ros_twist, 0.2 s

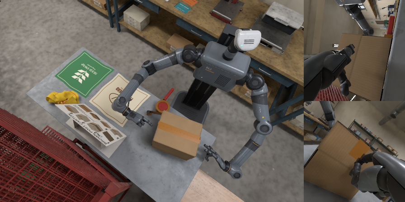R 567 -300 115, 5 53 -85, 10 84 53, 0, tips 35 77 94, 30 111 120, 6 40 64, -13 38 59. L 573 171 57, 39 -86 -34, 52 51 -69, 0, tips 58 -103 73, 32 -136 104, 6 -35 94, -21 -137 104. Base. Camera 907 -152 1299, -40 -13 -91, -44 89 7

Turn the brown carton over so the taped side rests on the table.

right_twist: {linear: {x: 0.000, y: 0.000, z: 0.000}, angular: {x: 0.00, y: 0.00, z: 0.00}}
right_gripper: {position: 0.000}
right_thumb: {thumb_x: 0.000, thumb_y: 0.000, thumb_z: 0.000}
right_index: {index_x: 0.000, index_y: 0.000, index_z: 0.000}
right_middle: {middle_x: 0.000, middle_y: 0.000, middle_z: 0.000}
right_ring: {ring_x: 0.000, ring_y: 0.000, ring_z: 0.000}
left_twist: {linear: {x: 0.000, y: 0.000, z: 0.000}, angular: {x: 0.00, y: 0.00, z: 0.00}}
left_gripper: {position: 0.000}
left_thumb: {thumb_x: 0.000, thumb_y: 0.000, thumb_z: 0.000}
left_index: {index_x: 0.000, index_y: 0.000, index_z: 0.000}
left_middle: {middle_x: 0.000, middle_y: 0.000, middle_z: 0.000}
left_ring: {ring_x: 0.000, ring_y: 0.000, ring_z: 0.000}
cmd_vel: {linear: {x: 0.000, y: 0.000}, angular: {z: 0.00}}
